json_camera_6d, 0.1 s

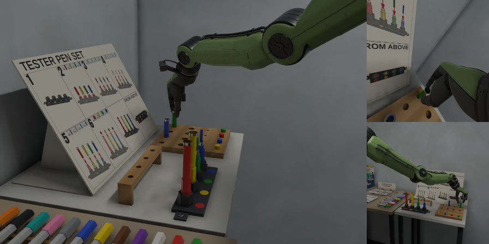R -27 -35 1026, -4 94 34, -29 -33 90, 14, tips 15 26 125, 15 67 126, 7 43 74, -10 40 66. Camera 1208, 3 -95 -31
{"arm": {"position": [-0.027, -0.035, 1.026], "rotation": [-0.955, 0.066, -0.289, -0.294, -0.332, 0.896], "gripper": 0.014, "thumb": [0.015, 0.026, 0.125], "index": [0.015, 0.067, 0.126], "middle": [0.007, 0.043, 0.074], "ring": [-0.010, 0.040, 0.066]}}

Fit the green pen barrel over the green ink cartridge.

{"arm": {"position": [-0.027, -0.031, 1.027], "rotation": [-0.952, 0.065, -0.298, -0.302, -0.333, 0.893], "gripper": 0.014, "thumb": [0.015, 0.026, 0.125], "index": [0.015, 0.067, 0.126], "middle": [0.006, 0.043, 0.074], "ring": [-0.010, 0.040, 0.066]}}
